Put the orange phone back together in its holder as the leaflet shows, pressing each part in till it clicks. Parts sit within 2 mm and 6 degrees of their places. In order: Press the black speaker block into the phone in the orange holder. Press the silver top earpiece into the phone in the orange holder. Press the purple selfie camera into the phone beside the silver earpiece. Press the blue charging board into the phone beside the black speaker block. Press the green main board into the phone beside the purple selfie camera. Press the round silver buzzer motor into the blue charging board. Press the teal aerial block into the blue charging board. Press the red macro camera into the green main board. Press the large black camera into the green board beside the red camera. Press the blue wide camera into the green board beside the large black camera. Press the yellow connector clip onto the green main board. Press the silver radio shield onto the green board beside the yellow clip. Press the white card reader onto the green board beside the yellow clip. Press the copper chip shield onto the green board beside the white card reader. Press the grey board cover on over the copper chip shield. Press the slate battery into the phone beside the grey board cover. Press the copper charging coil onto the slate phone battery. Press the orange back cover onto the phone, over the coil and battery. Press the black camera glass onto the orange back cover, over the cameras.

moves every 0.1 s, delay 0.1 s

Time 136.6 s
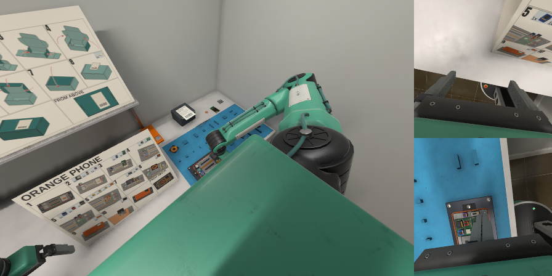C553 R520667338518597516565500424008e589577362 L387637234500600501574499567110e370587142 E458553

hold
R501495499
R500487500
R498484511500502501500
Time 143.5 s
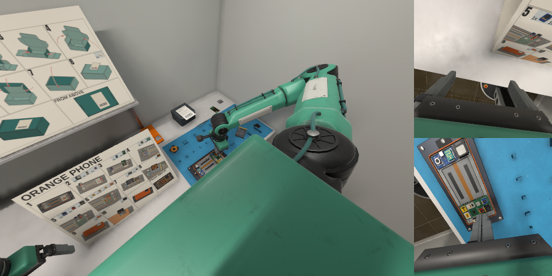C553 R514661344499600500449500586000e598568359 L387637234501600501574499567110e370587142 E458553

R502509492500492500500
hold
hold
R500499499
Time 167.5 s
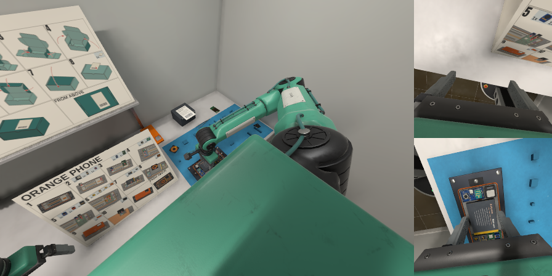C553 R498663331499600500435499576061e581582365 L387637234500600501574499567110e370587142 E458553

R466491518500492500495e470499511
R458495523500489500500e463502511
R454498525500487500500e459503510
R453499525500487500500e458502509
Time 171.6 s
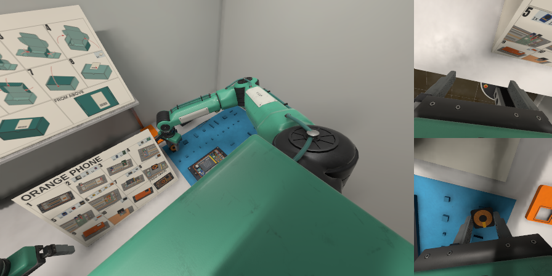C553 R454665354499600499411499545043e542586371 L387637234501600501574499567110e370587142 E458553

R539486481500510500500
R547493476499512500500
R550498474499512499500
R551499475500512499500
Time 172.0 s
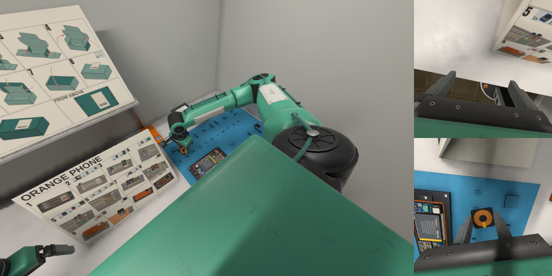C553 R474660344499600500420499560043e561582370 L387637234501600501574499567110e370587142 E458553

R550500475500512500500e541494492
R549501475500512500500
R542502478499511499500
R533503483499508499500
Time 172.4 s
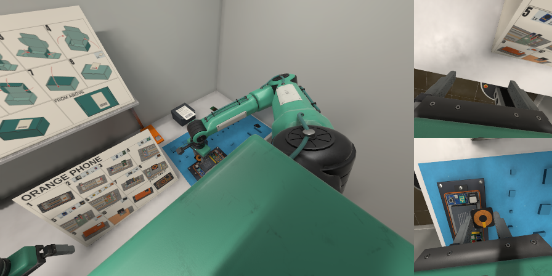C553 R495661334499600500432499573043e578580366 L387637234500600501574499567110e370587142 E458553

R522506489500505500500
R512508494500503500500
R505505497
hold
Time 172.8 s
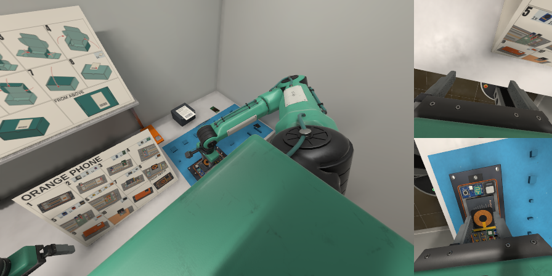C553 R501664331499600500436500577043e584580364 L387637234501600501574499567110e370587142 E458553

R501500499
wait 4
R499500500
hold
hold
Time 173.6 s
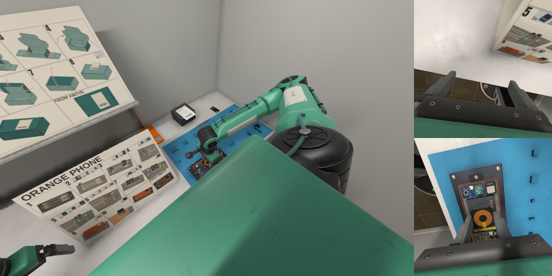C553 R501664331500600500436500577043e583581364 L387637234501600501574499567110e370587142 E458553

R501499499
hold
R501501499
R501504500499501500500
R501506500
R501506500
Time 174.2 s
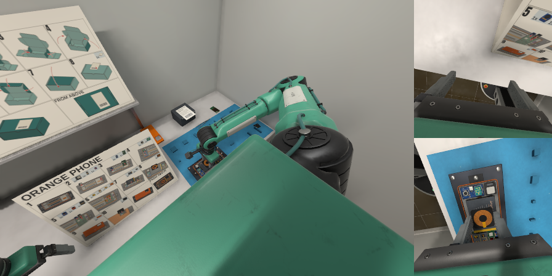C553 R501665331500600499436501577043e583581364 L387637234501600501574499567110e370587142 E458553

R501504499500500501500
hold
R501501499499500500510
R501500500499500500505
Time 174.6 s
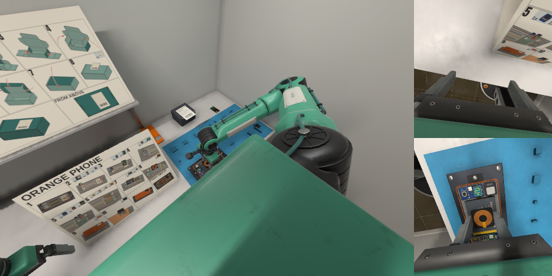C553 R501667331499600499436500577044e584581364 L387637234500600501574499567110e370587142 E458553

R501501500500500500500
hold
hold
hold
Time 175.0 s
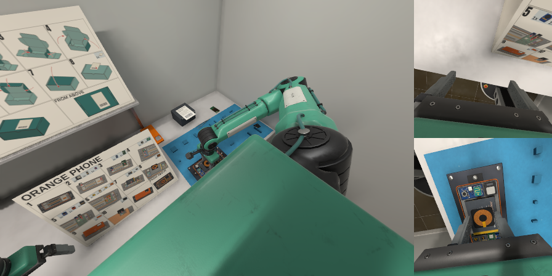C553 R501667331499600499436500577048e584581364 L387637234501600501574499567110e370587142 E458553

R501497499
R501494499
R500494500
R500497500500500500460
R500499499501500500460
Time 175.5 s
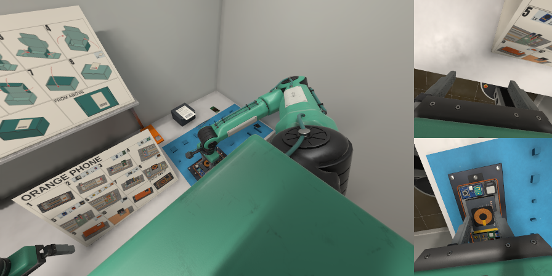C553 R501665331499600498436500577048e584581364 L387637234501600501574499567110e370587142 E458553

R500499499501500499460
R501499499501500499476
R501500500
R501503499
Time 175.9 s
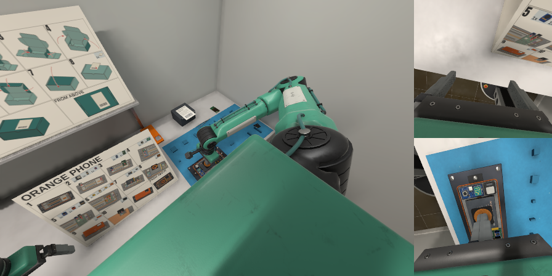C553 R501665331500600500437500577000e583581364 L387637234501600501574499567110e370587142 E458553

R501505499
R501505500
R501506500
R501508500
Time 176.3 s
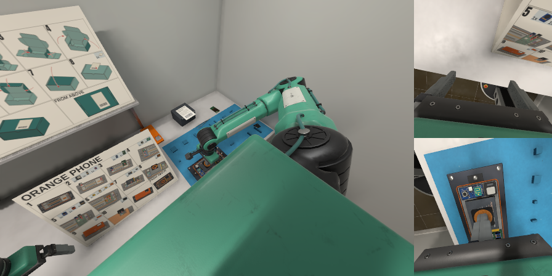C553 R501666331500600500436500577000e583582364 L387637234500600501574499567110e370587142 E458553

R501510500
hold
hold
R500502501499501500500
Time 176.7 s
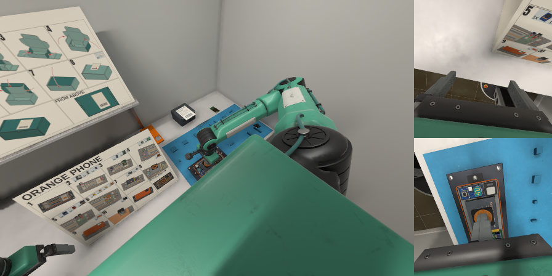C553 R501667331500600500436500577000e582582365 L387637234500600501574499567110e370587143 E458553

R496495504498502500500
R483492515496507501500
R470493525493514502540e485496507
R461496533491518503540e480498508
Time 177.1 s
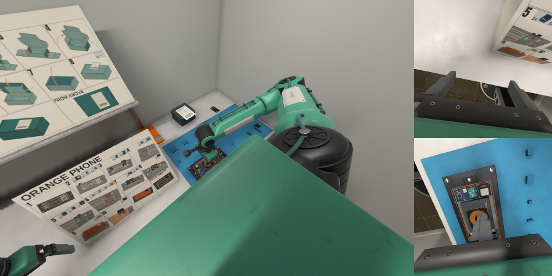C553 R497665334499600497440502580000e581582364 L387637234501600501574499567110e370587142 E458553

R456498537491519504540e477503507
R455500538491519504540e476507506
R455500539491520505540e475508505
R455499539491520506537e475509504
